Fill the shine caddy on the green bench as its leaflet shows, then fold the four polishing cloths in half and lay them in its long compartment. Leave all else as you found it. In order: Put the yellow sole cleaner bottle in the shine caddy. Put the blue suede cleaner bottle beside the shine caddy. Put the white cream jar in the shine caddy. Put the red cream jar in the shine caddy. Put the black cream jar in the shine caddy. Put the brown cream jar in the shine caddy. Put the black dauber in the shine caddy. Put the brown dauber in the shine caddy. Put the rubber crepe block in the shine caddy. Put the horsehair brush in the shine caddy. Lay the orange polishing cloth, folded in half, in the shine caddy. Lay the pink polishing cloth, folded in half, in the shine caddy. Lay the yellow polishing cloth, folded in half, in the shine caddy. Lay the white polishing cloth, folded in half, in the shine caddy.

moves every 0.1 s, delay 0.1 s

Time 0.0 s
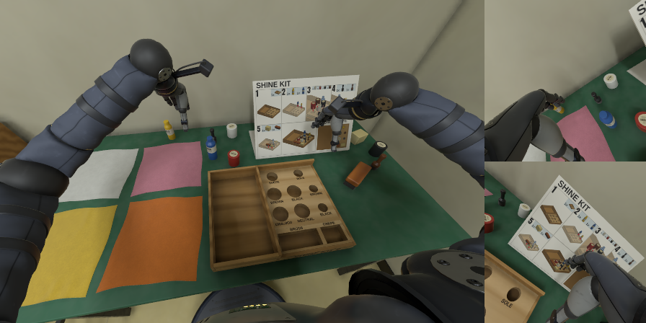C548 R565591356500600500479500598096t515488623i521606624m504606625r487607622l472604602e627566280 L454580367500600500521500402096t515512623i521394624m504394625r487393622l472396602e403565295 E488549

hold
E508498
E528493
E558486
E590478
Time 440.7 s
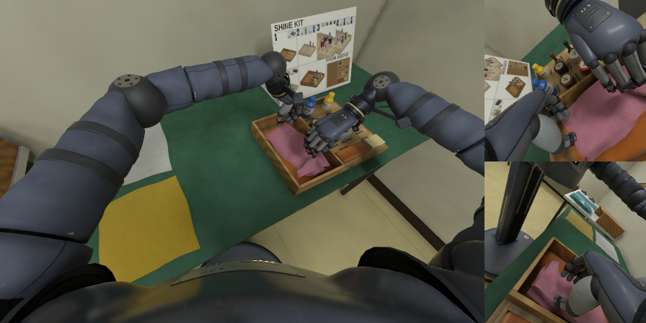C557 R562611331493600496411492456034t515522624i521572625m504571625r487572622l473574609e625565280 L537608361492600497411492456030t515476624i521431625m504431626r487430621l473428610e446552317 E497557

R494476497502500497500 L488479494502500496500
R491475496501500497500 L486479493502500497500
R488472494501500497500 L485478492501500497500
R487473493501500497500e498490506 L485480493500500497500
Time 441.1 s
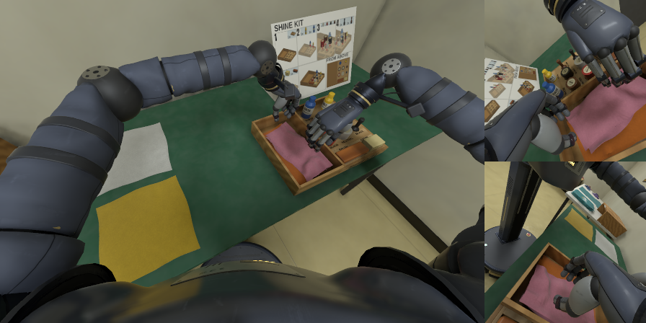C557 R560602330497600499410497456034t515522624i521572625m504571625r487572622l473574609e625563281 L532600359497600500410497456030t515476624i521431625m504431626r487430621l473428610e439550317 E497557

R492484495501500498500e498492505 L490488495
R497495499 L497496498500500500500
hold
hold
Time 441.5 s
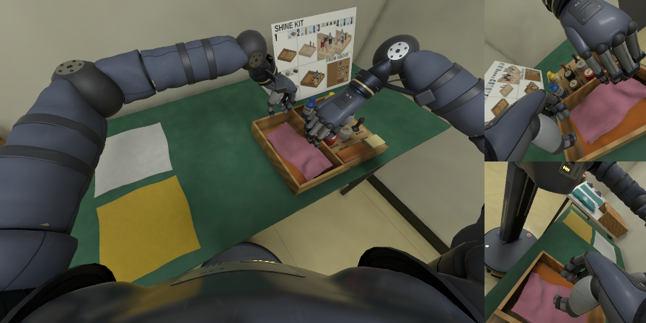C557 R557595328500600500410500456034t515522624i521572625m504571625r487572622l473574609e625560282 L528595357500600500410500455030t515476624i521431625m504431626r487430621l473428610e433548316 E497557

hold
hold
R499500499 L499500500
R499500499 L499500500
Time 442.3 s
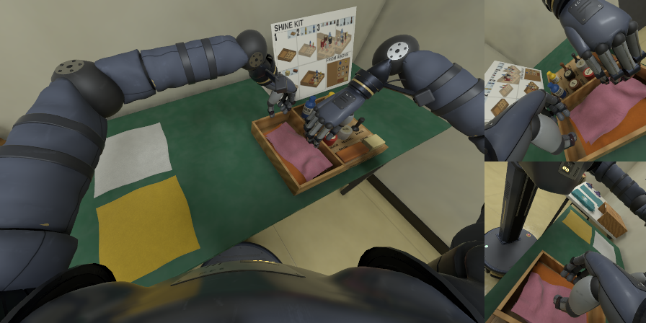C557 R555595328500600500410500456035t515522624i521572625m504571625r487572622l473574609e624561283 L528595356500600500410500456030t515476624i521430625m504430626r487430621l473428610e430547316 E497557

R460500476 L464500480t500514500i500486500m500486500r500486500l500489500
R460499477e492500511 L464500480500501499500l500493499
R462501477500501500500l500504500 L466501480l500496499
R463502478 L467502481
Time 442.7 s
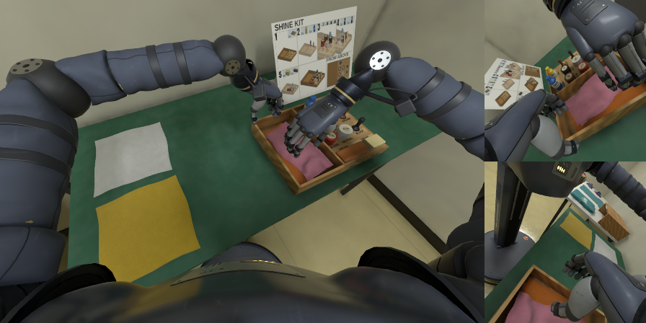C557 R541595319500600500410500456059t515510624i521584625m504584625r487584622l473584609e622561286 L515595349500600501410501456057t515489624i521417625m504416626r487416621l473416610e418546313 E497557

R463502477500500500500l500501500 L467502481
R462501478 L466501481
R462501478 L466502480500500500500
R463502478 L467502480e467499479
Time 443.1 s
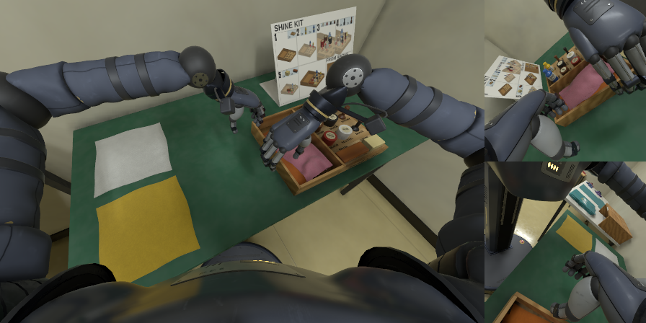C557 R525596310501600500410501456060t515509624i521584625m504584625r487584622l473587609e615564294 L500596341501600501410501456059t515490624i521416625m504416626r487415621l473414609e402547306 E497557

R463502478500501500500 L468502481e469500478
R464502478 L468502481e470501476
R464502478e472500522 L467503481e469502474
R464503478500500500500 L466503481500501499500e470501470
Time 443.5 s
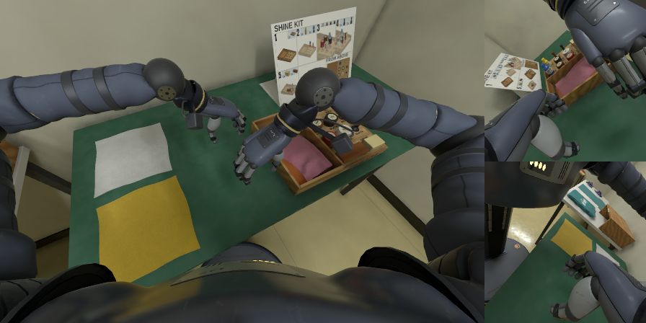C557 R507596299501600500410501457060t515509624i521584625m504584625r487584622l473587609e601565306 L484596332501600501410501456059t515490624i521416625m504416626r487415621l473414609e385547294 E497557

R463503478 L466503480e471503468
R462505476 L465505479e472506465
R460505475501500500500 L464506478e473505462
R459507474 L462507477e473503456
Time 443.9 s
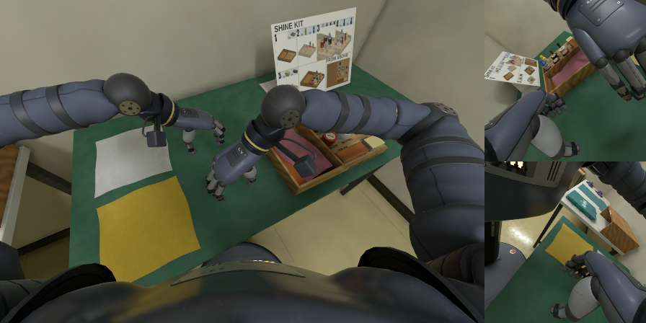C557 R493599291502600500410501457060t515509624i521584625m504584625r487584622l473587609e589566313 L472598324502600502410502457059t515490624i521416625m504416626r487415621l473414609e375549283 E497557

R457507474 L461508476500500499500
R457509473500500499500 L461509475
R458511472 L461511474
R458511473501500500500 L462511475500500500500
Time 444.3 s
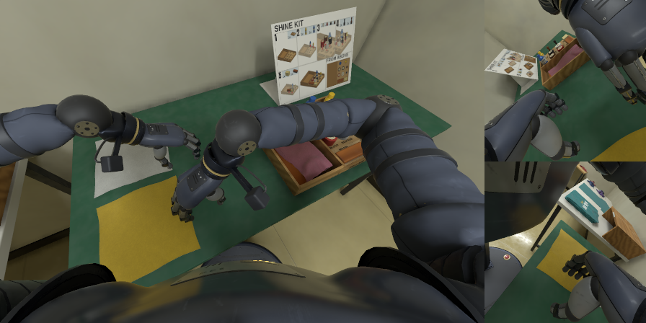C557 R472603278504600501410504457060t515509624i521584625m504584625r487584622l473587609e561567320 L453602313503600502410504457059t515490624i521416625m504416626r487415621l473414609e362551256 E497557

R460512474 L463512476500500499500
R462512475 L465513477
R465513477500501500500 L467513479
R468513479 L470513481500500500500
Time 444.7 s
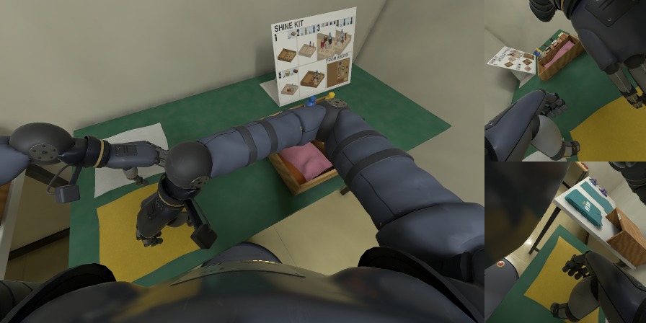C557 R457607269504600502410504457060t515509624i521584625m504584625r487584622l473587609e544569319 L439607304504600502410505457059t515490624i521416625m504416626r487415621l473414609e360551238 E497557

R472513481500500500500 L474514483
R476513484 L477514485
R481513488501500500500 L482513489e502500480
R486513492e486515490 L487513492500500500500
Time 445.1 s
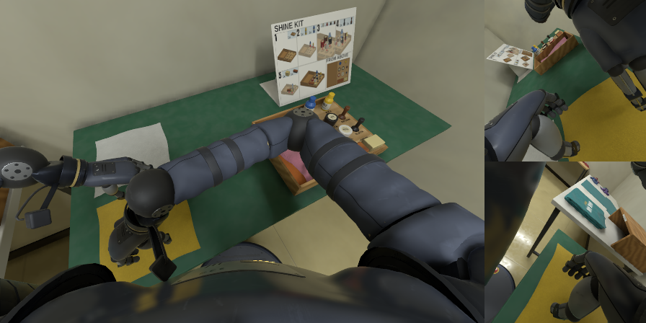C557 R443614260505600502410505457060t515509624i521584625m504584625r487584622l473587609e527573314 L426614296504600502410505457059t515490624i521416625m504416626r487415621l473414609e361549221 E497557

R491514495e493523489 L491514494
R494516496e498528488 L493515496
R495517497e499529487 L495516497
R496516498e500527487 L496516498
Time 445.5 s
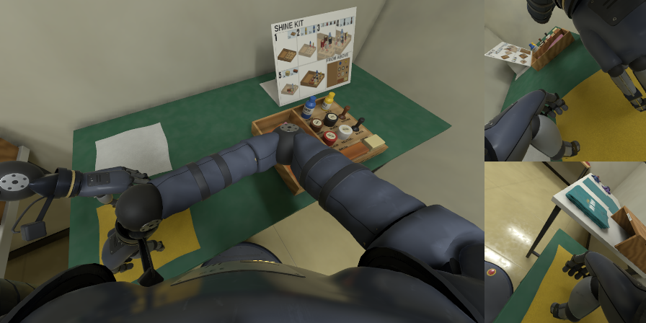C557 R439620257505600502410505457060t515509624i521584625m504584625r487584622l473587609e525584309 L422620293505600502410505457059t515490624i521416625m504416626r487415621l473414609e361548219 E497557

R497514499e502522489 L497515498
R498512499e502517491 L498512499
R499510499e502513492 L499509500
R500507500e503512493 L500506500
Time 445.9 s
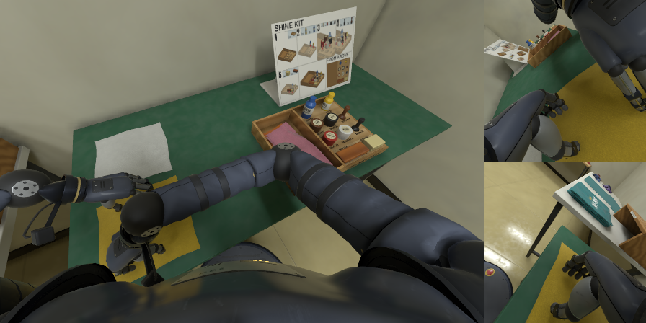C557 R438625257505600502410505457060t515509624i521584625m504584625r487584622l473587609e525590305 L421625293505600502410505457059t515490624i521416625m504416626r487415621l473414609e361549220 E497557

R500505500e502511494 L500504500
R501503500e502510494 L500503500
hold
hold
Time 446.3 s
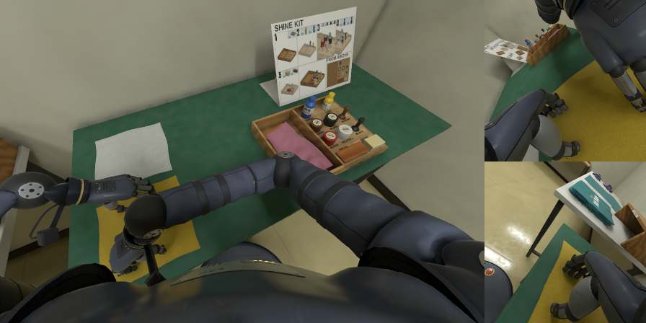C557 R438628257505600502410505457060t515509624i521584625m504584625r487584622l473587609e526595302 L421627293505600502410505457059t515490624i521416625m504416626r487415621l473414609e361549221 E497557

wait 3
R501501500 L501500500
hold
Rm500500501
Ri500499500
hold
Rm500499500
R502501501 L502500501
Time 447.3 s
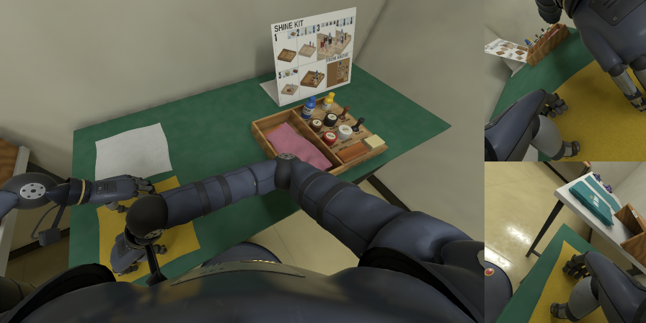C557 R438628257504600502410505457060t515509624i521584625m504585625r487584622l473587609e526596302 L421628293504600502410505457060t515491624i521416625m504416626r487415621l473414609e361549221 E497557

R505501502 L504500502
R507501503 L506500503
R507501504 L507500503
R507501504 L507500503
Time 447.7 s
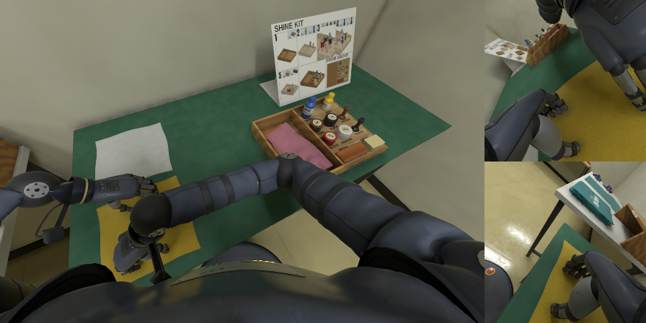C557 R440628258504600502410505457061t515509624i521584625m504586625r487584622l473587609e529596303 L423628294504600502410505457060t515491624i521416625m504416626r487415621l473414609e360549223 E497557

R507501503m501497500 L507500503
R507501504m501496500 L507500503
R508501504 L507500503
R508501504m500495500 L507500503
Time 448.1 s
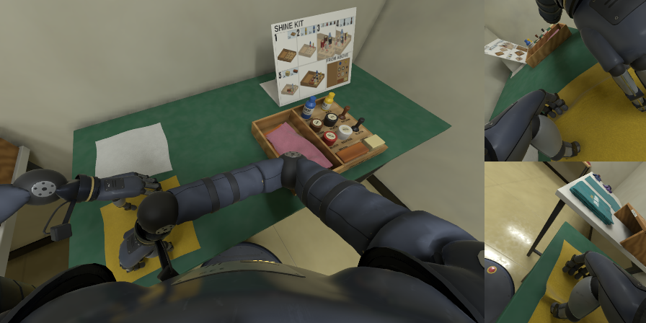C557 R442628259504600502410505457061t515509624i521584625m504586625r487584622l473587609e531596304 L426628295504600502410505457060t515491624i521416625m504416626r487415621l473414609e360550225 E497557

R507501504 L507500503
R506501503 L506500503
hold
hold
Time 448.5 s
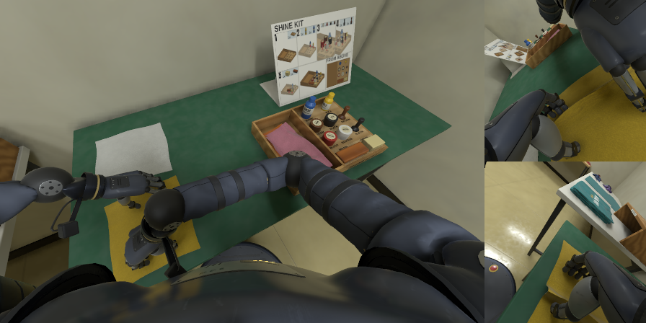C557 R445628260504600502410505457060t515509624i521584625m504585625r487584622l473587609e534596304 L428628296504600502410505457061t515492624i521416625m504416626r487415621l473414609e360551228 E497557

Lt499498500
Rm500496500
R500501501t500504500i500498500m500498500r500494500l500494500 L499500500t500495500i500502500m500501500r500506500l500506500
R499501500t500513499i500493500m500496499 L498500499t500487499i500506500m500504499
R498501500t500502500i500499500m500499500 L498501499t500498500i500501500m500501500
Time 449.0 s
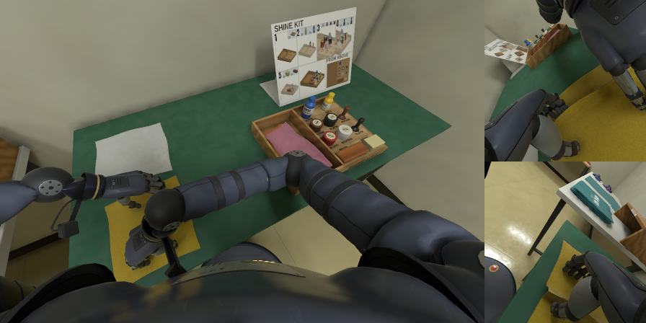C557 R445628260504600502410505457054t515514624i521582625m504584625r487580622l473581609e533596304 L427628296504600502410505457054t515487624i521418625m504417625r487420621l473419609e360550228 E497557

R498501499t501518497i500490499m500493499r500496500l500497500 L498501499t501482497i500510499m500506499r500504500l500503500
R498501499t503532491i499481497m500488498r500496500l500496500 L498500499t503468491i499519497m500512498r500504500l500504500
R497501499t504540486i499476495m500485497r500496500l500496500 L497500499t504460486i499524495m500514497r500504500l500504500
R497500499t503529488i499480495m500486497r500493500l500493500 L498500498t503471488i499519495m500514497r500507500l500507500
